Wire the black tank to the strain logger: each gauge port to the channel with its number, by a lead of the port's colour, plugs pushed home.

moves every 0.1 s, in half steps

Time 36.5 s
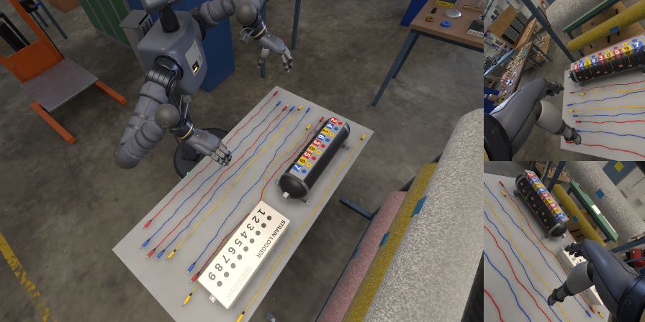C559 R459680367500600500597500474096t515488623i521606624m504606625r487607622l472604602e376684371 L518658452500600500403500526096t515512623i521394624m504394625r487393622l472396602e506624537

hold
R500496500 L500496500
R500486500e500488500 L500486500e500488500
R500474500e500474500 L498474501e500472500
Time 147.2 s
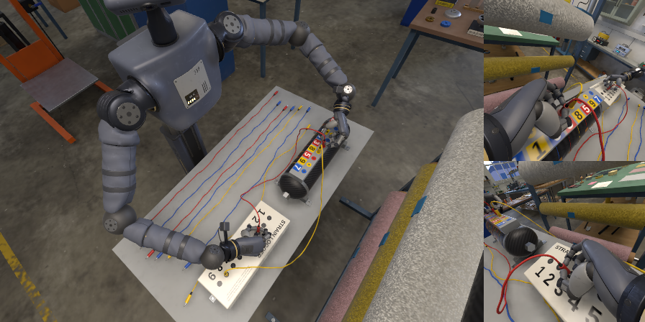C559 R497723312522566572596500470001t518535606i520556608m507545562r490543556l478542550e390676308 L563699387428557460452500588001t518465607i519443608m507455562r489457556l478458551e546647489

hold
Rt500506497i501492495
R501502497503500501500t502511495i503488492m500500501l501500501
R499502496504500499500t502516491i504484488
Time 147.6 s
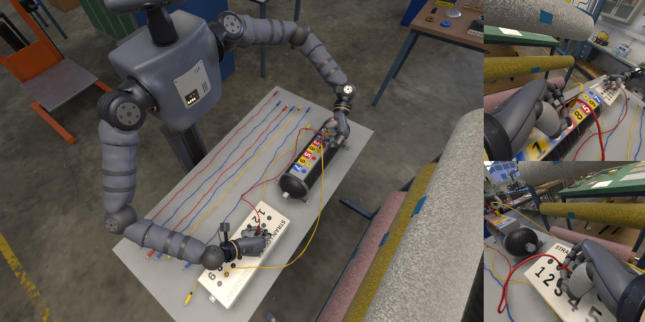C559 R497723312522565573596500471001t518535606i519556608m507545562r490543556l478542551e390676308 L563699387428557460452500588001t518465607i519443608m507455562r489457556l478458551e546647489

R497502492506500498500t502519490i504482487
R496502491508500497500t502520488i505480485
R496504491508500497500
R498504489508500497500t502520488
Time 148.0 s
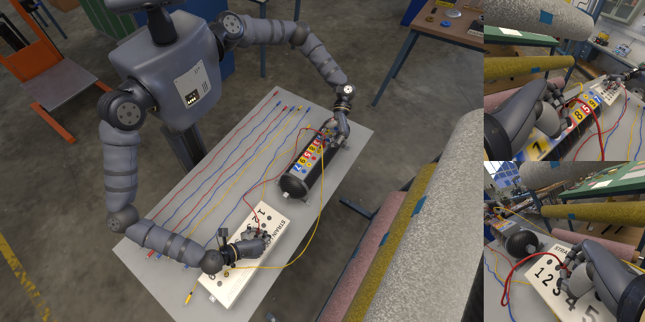C559 R497723310524560576596500471001t519535606i519557608m507545563r490543556l478542551e391677309 L564699387428557460452501588001t518465607i519443608m507455562r489457556l478458551e546647489

R497502492506500498500
R497502495
hold
R499504496
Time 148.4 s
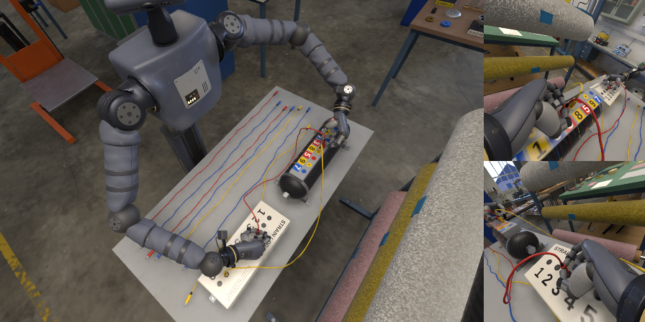C559 R497723310524558577596499471001t519535607i519557608m507545563r490543556l479542551e392678310 L564699387428557460452501588001t518465607i519443608m507455562r489457556l478458551e546647489

R498504497
R494506499
R496508498
hold
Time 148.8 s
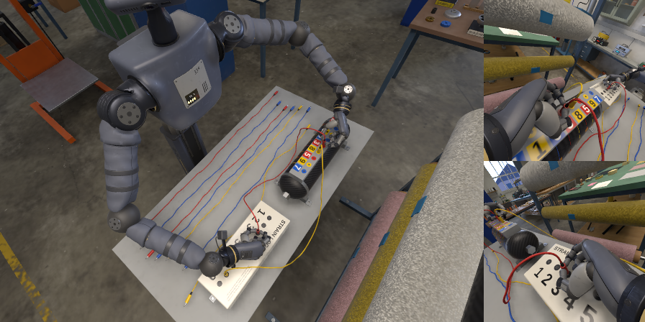C559 R497723310524559577596499471001t519535607i518557608m507545563r490543556l479542551e392678310 L564699387428557460452501588001t518465607i519443608m507455562r489457556l478458551e546647489

R496510498
hold
R494510499
hold
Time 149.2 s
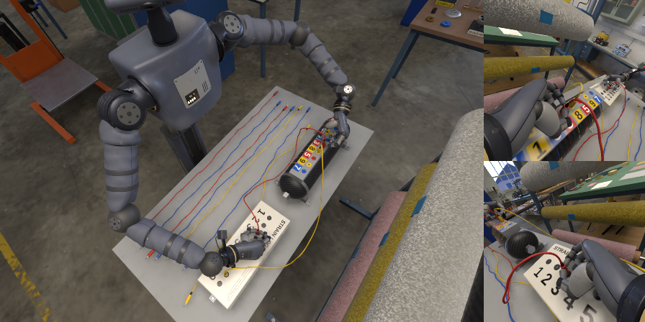C559 R497723310524559577596499471001t519535607i518557608m507545563r490543556l479542551e392678310 L564699387428557460452501588001t518465607i519443608m507455562r489457556l478458551e546647489

Lt503478485
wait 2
Rt501519488i505481485 Lt503479486i504520486
R497506499t500510495i502490494 L498502501t501489494i501510494
R500502500t500499500i500499500 L498500501t500501500i500501500
Rt500498500i500501500 L498500501t500502500i500499500
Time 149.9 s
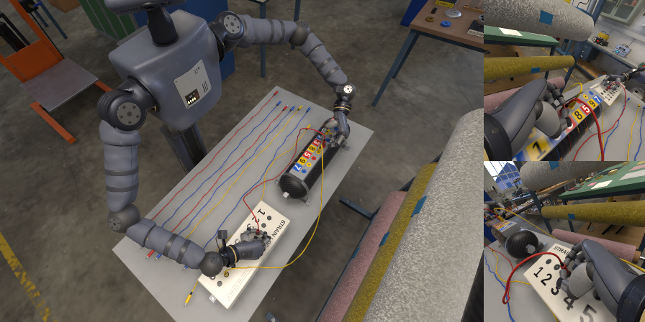C559 R497723310524559577596499471001t519535607i518557608m507545563r490543556l479542551e392678310 L563699387428557460452501588001t517465607i518443609m507455562r489457556l478458551e546647489

R500500500501500502500t500497500i499503500 L499500498503500498500t500503500i500497500
R500498500487500506500t500497500i499504500 L499496498508500487500t500504500i500496500
R502494499475502510500 L499490498514500474500i500497500
R500488500468502510500t500501500i500502500m500499502r500499502l500499501 L499488498516500467500t500501500i500497500m500501503r500501502l500501501
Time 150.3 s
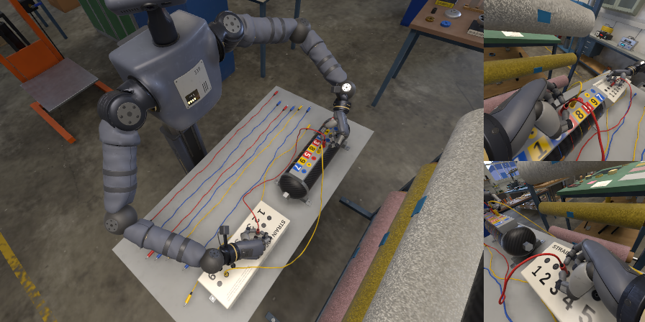C559 R497723310522566572596500471007t519531607i518560608m507545563r490543556l478542551e390675307 L564699387432563463452500588007t517469607i518440609m507455562r489457556l478458551e546644490

R499488503466500511500t499501500m500499505r500498504 L497488499519500468500i500499499m500501506r500502506l501502505
R501488502466500511500m500500506r500499503l501498505 L497490499517500469500t500498499r500501504l501501503
R501488502466500511500m500500506r500499506l500500504 L500490500516500467500m500500506r501503504l501502505
R501488502466500511500m500500506l500499503 L499490498517500469500m500500506r501502504l500500503
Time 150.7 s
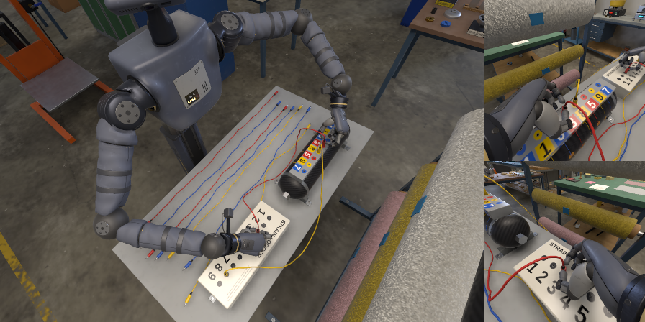C559 R497721309515585550595501470006t518532607i518561608m507545569r490541560l479540555e388669303 L564697387453584474452500588006t517468606i518438608m507456569r490459561l478460555e547636492

R499490503465498509500m499499505r500499505l500500502 L499490498519500468500m500500505r500501505
R499492503465498509500r500500502 L497492499519500468500l500500502e507476495
R500492500470500509500r500500502l500500502 L499492498516500470500m500500502r500500502e507478493
R500494500480500506500 L501494497509500482500r500500501
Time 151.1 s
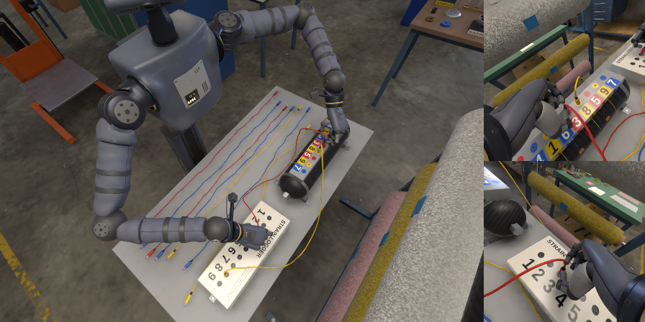C559 R496719308509596528596500471006t518532607i518562608m506543574r490540565l478540557e389667301 L564695387474596486452500588006t517468606i518438608m507456574r490460565l478460558e549631492

Rl500500502 L500498500503500493500l501500501
hold
Rl501500501 Ll501501501
Rt499504500i500495500 Lt500496500i500504500
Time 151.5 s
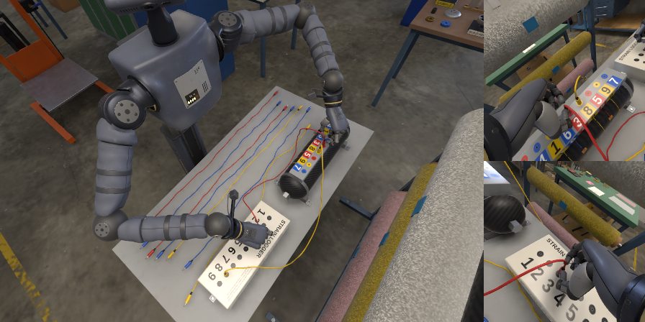C559 R496719308507597524596500471006t518532607i518562608m506543574r490540566l478540559e389667301 L565695387477596487452500588005t517468606i518438608m507456574r490460566l479460559e549631491

R501500502t500505500 L497502499i500505500
R503500505i501494500 L496502501t500496500i500505500
Ri501494500 Li500505500
Rt500498499i501494499 Li501505500
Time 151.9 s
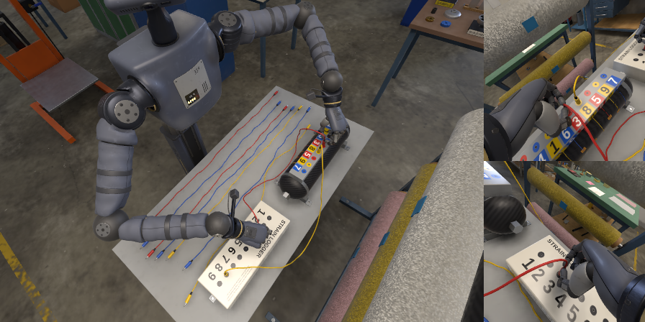C559 R497719309507597525596500471000t518536607i519556609m506543574r490540566l479540559e390667301 L564695387477596487452500588000t517464606i518444608m507456574r490460566l479461560e549631492

Rt500499498i500497498 Lt500499500i501505500
R499500498t501509495i502491494m500500498r500500498l500500498 Lt500498501i500501500
R498500497t502516491i503486490m501500497r500500497 L502500499t500498499i500504498
R497500495t502517491i502485490l500500497 L504502499t501491495i502510494m500500497r500500498l500499498
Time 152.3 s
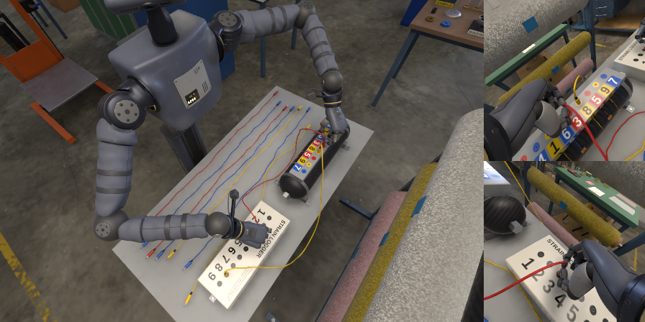C559 R497719309507597525596500471000t518536606i521553608m506543572r490540564l479540558e390667301 L564695387477596487452500588000t518463607i519446609m507456574r490460566l479461560e549631492

R497504495i501484489m500500497r500500497 L503506501t501490494i502511493r500500497l500500497
R496510498t503517490m500500497r500500497l501501498 L501512502i502512493m500500497
R497516502m500500497l501501498 L498516501t501489494m500500497r500500497l500500498
R499520503m500500497r500500497l500501498 L497520499i501513492m500500497r500500497l501499498
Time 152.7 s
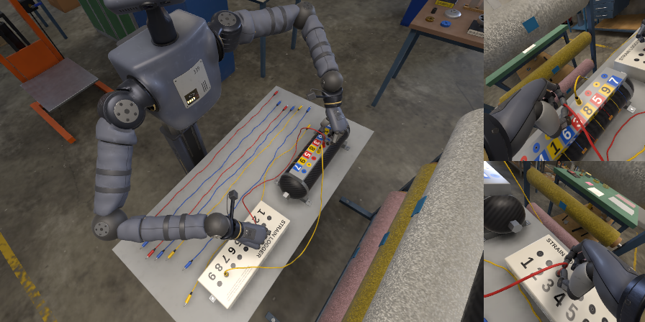C559 R496720308508597524596499471000t518536606i519553608m506543569r490540561l479540555e389667301 L564696387477596486452501588000t518463606i521446608m507456571r490460563l479461557e549631491

R501524502 L500524500t502488494m500500497l501499498
R502528499m500500497r500501497l500500498 L503530501t502487493m500500497r500499497l500499498
R500530500 L500532500t502486493i503514492m500500497l500500498
R497528502m500500497l500501498 L496530501
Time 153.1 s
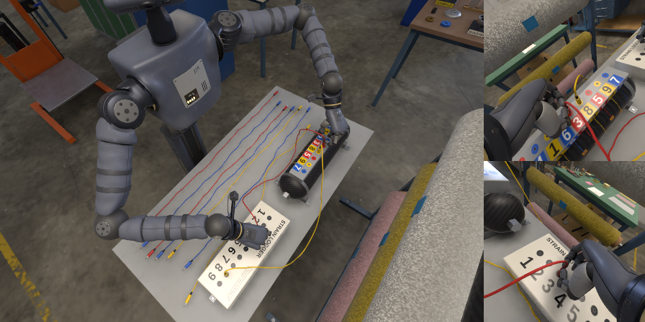C559 R497721308508597524596499471000t518535606i519553607m506544565r490541558l479541553e390668302 L565697387478596486452502588000t517464606i519447608m507456567r490459560l479460554e549632491

R495530503m500501498r499501498 L495532503t502485492i503515491m500499498r500499498l500499498
R494532502 L496534505
R496532501 L498534504t502484491i503516490m500499498
R497532499 L499532503t502483491r500499499
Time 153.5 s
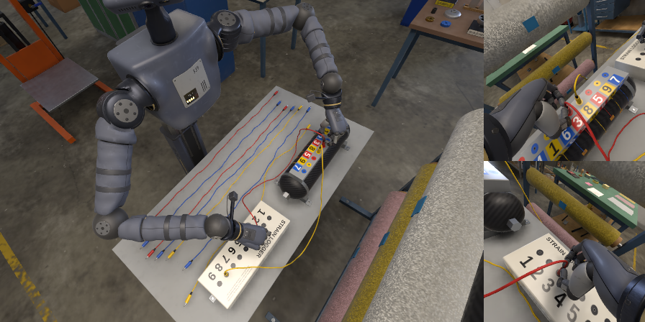C559 R496722308509597524596498471000t519536605i519554607m506544563r490542556l478542551e389668302 L565698387478596485452502588000t518464605i519446607m507455565r490459558l478459552e549632491

R498530501
hold
Lm500500499r499499499l500499499
hold
L498530501t501487494i502513493l500500499
L500518500t500495498i500505498r501500500l500501500
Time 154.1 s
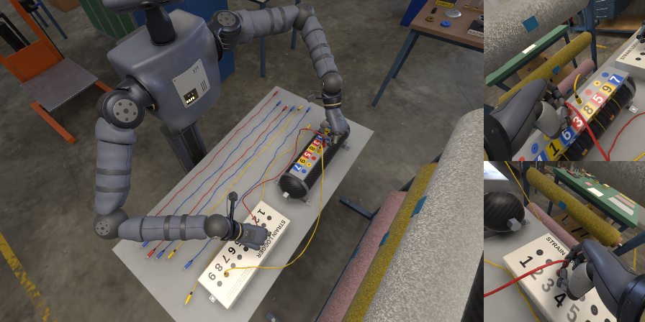C559 R496722308509597524596498471000t519536605i519554607m506544563r490542556l478542551e390668302 L565698387478596485452502588000t518464605i519446607m507455563r490457556l478458551e549632491

L501506502t500501500i500499500m500500501r501501501l500501501
L503502501t500503500i500498500
L502500499t500504501i500497500
L499494496t500503500i500496500
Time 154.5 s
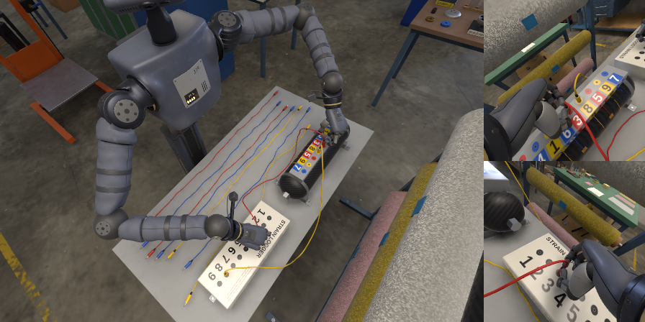C559 R496722308509597524596499471000t519535605i519554607m506544563r490542556l478542551e389668302 L565697388477596487452500588001t518466605i519445607m507455564r491458557l478459552e549632491

L498490494t500501500
Li499496501m500500502r500500501l501500501
Lt500500501m500501505r500501502l501501504
Li499497501m500501507r500501506
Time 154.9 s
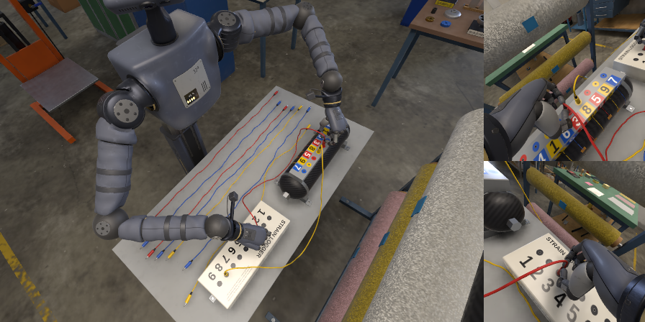C559 R496722308509597524596498471000t519535605i519554607m506544563r490542556l478542551e389668302 L564696388477596487452501588005t517467605i519441607m507455565r491458558l478459553e549631491

Lm500501507l500500503
Lr499501504l500500503
Lm499500503r499500502l500500502
L504504495r500500502
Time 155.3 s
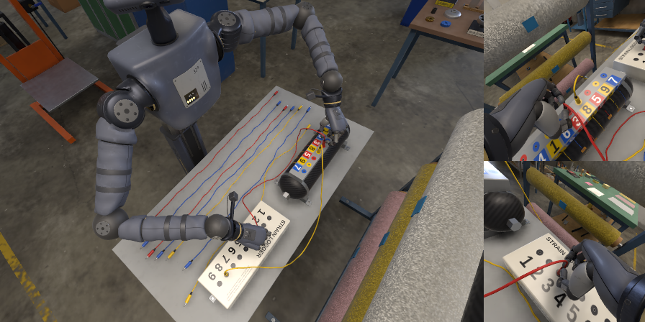C559 R496722308509597524596499471000t519535605i519554607m506544563r490542556l478542551e389668302 L564696388477596487452501588005t517468606i518438608m507456573r490460564l478460557e549631491

L507506493r500500502l500500501
Lm500500501
Ll500501501
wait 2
L502502496t500495500i500505500l501500501
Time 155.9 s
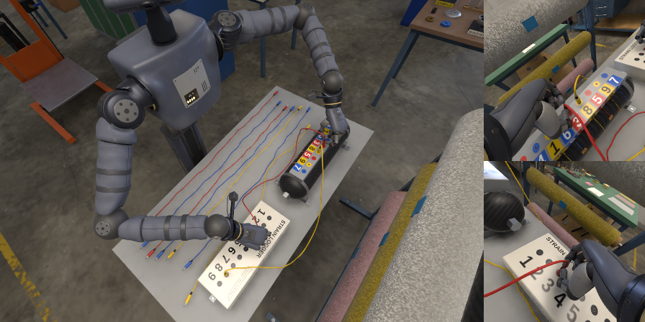C559 R496722308509597524596499471000t519535605i519554607m506544563r490542556l478542551e389668302 L565696387477596487452501588005t517468606i518438608m506457574r490460566l478461559e549632491

L499502496
L499502496i501505500
L502502496i501505500
Li501505500
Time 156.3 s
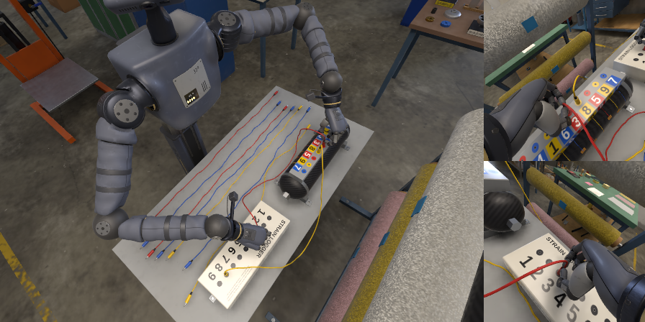C559 R496722308509597524596499471000t519535605i519554607m506544563r490542556l478542551e389668302 L564696387477596487452501588000t517463606i519444608m506457574r490460566l479461560e549631491

L505502497t500499500i500505499
L508504497t500499499i500504498
Lt501491495i502510494m500500497r500500497l500500498
L507508495t502485491i503515490
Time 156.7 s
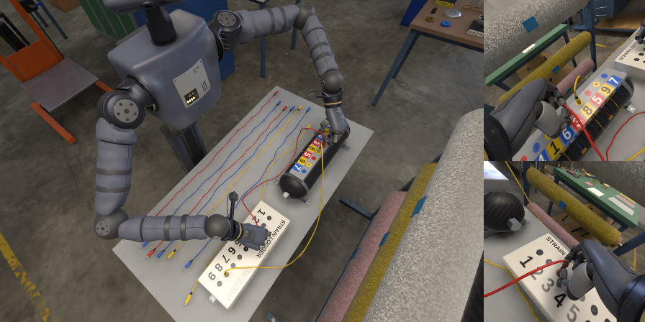C559 R496722308509597524596498471000t519535605i519554607m506544563r490542556l478542551e389668302 L565696387477596487452501588000t518463606i519446608m506457574r490460565l479460559e549631491

L505514497t502484490i503517488m500500497r500500497l501500497
L502518499t502484490m500500497r500500497
L499524498m500500497r500500497l501499498
L501530497m500500497r500500497l500500498
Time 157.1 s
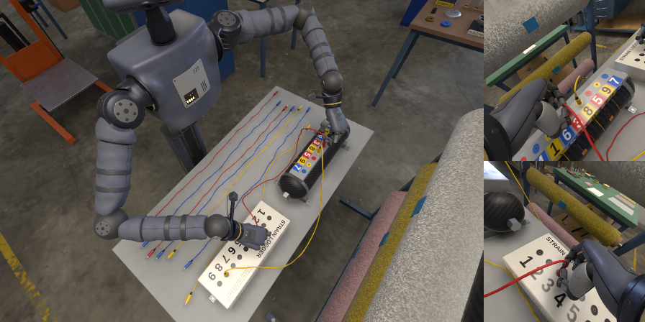C559 R496722308509597524596498471000t519535605i519554607m506544563r490542556l478542551e390668302 L565696387478596486452502588000t518463605i519446608m506456569r490460562l479460556e549632491

L503534498m500500497r500500497l500500498
L501538502
L500534500i503516489m500500497r500499497l500499498
L497532499
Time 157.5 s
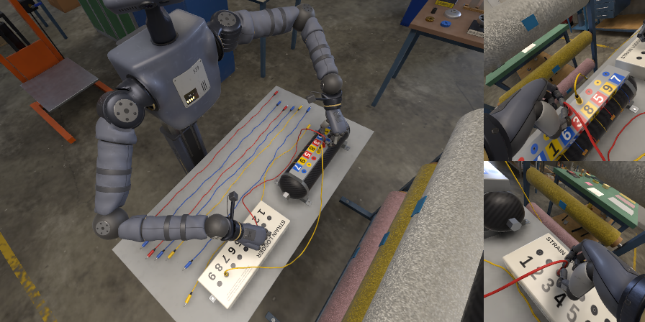C559 R496722308509597524596498471000t519535605i519554607m506544563r490542556l478542551e389668302 L566699387478596486452502587000t517464605i519446607m506456566r490460559l479460554e549633490

L494530499i503516490m500500497l500499498
L497530499
L499530498m500499498r500499499l500499498
hold
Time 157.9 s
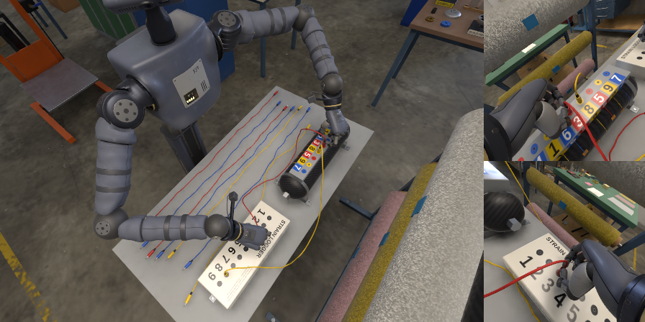C559 R496722308509597524596498471000t519535605i519554607m506544563r490542556l478542551e390668302 L566699387478596485452502587000t517464605i519446607m506456563r490459557l478459552e549633490

hold
Lr499499499
R498522501t501515493i503486492r500501500 L499522498t501491496i501509496r500499500
R500510500t500507498i501496497m500499504r500500503l501498502 L503512498t500500501i500501500r500501500
R500504500t499497501i499507500m500499506r500498508l501497504 L506506498t500502500i500499500r500501501
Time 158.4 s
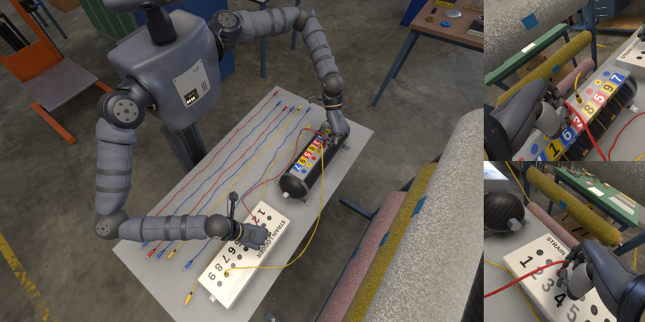C559 R496722308508597524596499471000t518536605i519554607m506544563r490542556l478542551e390668302 L566699387477596486452501588000t517464605i519447607m506455562r490458556l478458551e549633490

R502502499t499493503i498511501m500499509r500499506l500498504 L504504499t500503500i500497500
R502498499t499491504i498512501m500500507l500499503 L502502499t500504500i500495500
R501496497t499492503i499507501m500500502r500500502 L502498499t500507501i499490500m500501503r500500502l500501502
R498492494t500498499i500502500m500500502r500500502l501500502 L504492502t500508502i499491501m500501507l500501503
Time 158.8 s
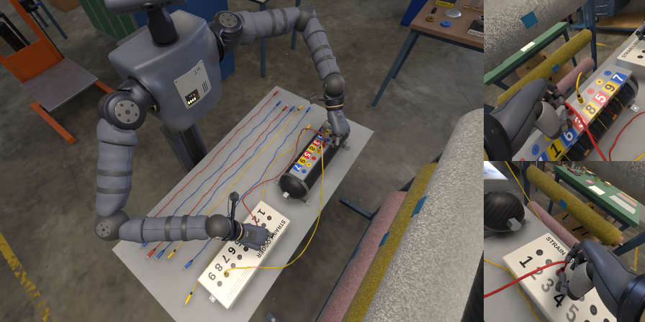C559 R496721308507597525596500471012t517528608i517566608m506543573r490541563l478539556e390668302 L567699387477596487452500588006t517469605i519441607m506456563r490459557l478458551e549633490

R496484491t500501498r500500502 L508484504t500503501i499494501m500501509r500501505l501502506
R493472486i500499500r500500502l501500502 L511474509t500499501l500501504
R486462480l500500502 L510464515m500500505
R474456472498502501500 L506462527503498498500r500500502l500500502
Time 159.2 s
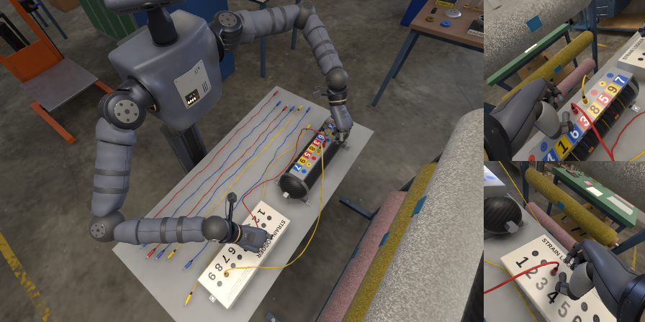C559 R495715304507597524596500471011t517529606i518565608m506543574r490541565l479539559e388664300 L569693389477596487452500588011t517472606i518435607m506457572r490460562l478460556e548631492

R455456463492504503500 L502468542505496494500r500500502
R440466454487508506500 L495480557509492489500r500500502
R429476449484510509500 L489494568513488487500r500500502l501500501
R424488445480510509500 L485508573513488484500r500500502l501500501
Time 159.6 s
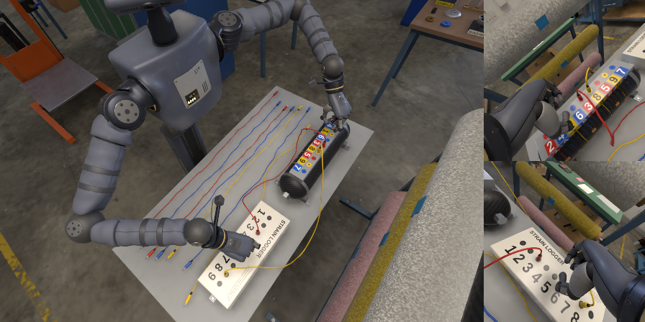C559 R485708296505598517594501467010t518529606i517565608m507543574r490541566l478539559e377654297 L569689399483598491448499585010t517471607i518435608m506457574r490460564l478460558e543627502

R421498445480510509500 L483522575513488484500r500500502
R423506444480508509500 L483532575513486484500l500501501
R423512444481510511500 L483536575515486483500
R423518444481510511500 L485542573516486484500
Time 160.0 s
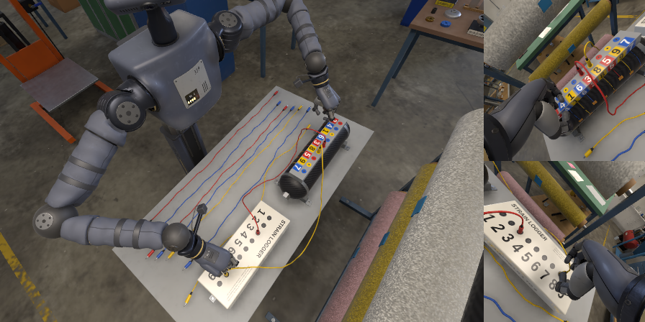C559 R465708281498600500591502458010t518529606i517565608m507543574r490541566l478539559e365643298 L565695418498600502438498578010t517471606i518435608m506457574r490460566l479461559e535624512

R424522443478510510500 L485548571518486483500
R426528444478512510500 L487552567516486482500
R427532446478512510500 L491558564516486482500
R429538446478510510500 L496564561516486482500
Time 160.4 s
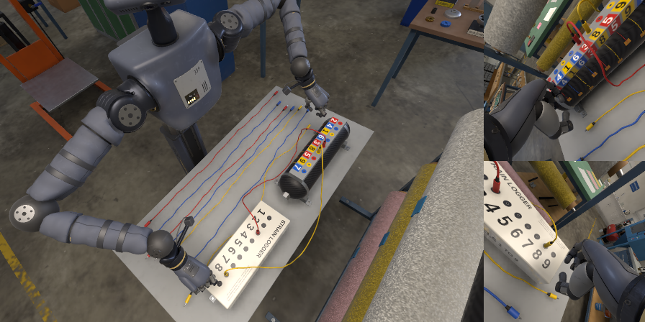C559 R448714268490598484587501451010t518529606i517565608m507543574r490541566l478539559e359634300 L563706434511598514429497571010t517471606i518435608m506457574r490460566l478461559e531622516

R433544449476510511500 L500568556515484480500
R438554452476512511500 L503576547517484479500
R443562456478512510500 L509582535518486480500
R456564464484508509500e507536503 L513582523513488484500e535548452
